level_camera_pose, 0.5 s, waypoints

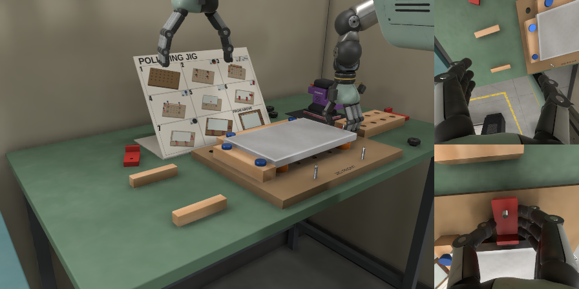R 379 362 1078, 2 100 -1, 60 -2 -80, 34, tips 0 -27 145, 23 25 146, 0 25 146, -23 25 146. L -43 102 779, 1 100 0, 96 0 28, 119, tips 0 69 145, 23 -68 147, 0 -68 147, -23 -68 147. Base. Camera 405, 0 36 93, 100 0 0
R595590519502600499560498420034t500500500i500500500m500500500r500500500 L489526445501600500596500528119t500500500i500500500m500500500r500500500 B500500500

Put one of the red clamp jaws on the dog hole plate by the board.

R595591519502600499560498420019t500522493i500488497m500487496r500488497 L489525445501600499596500528119
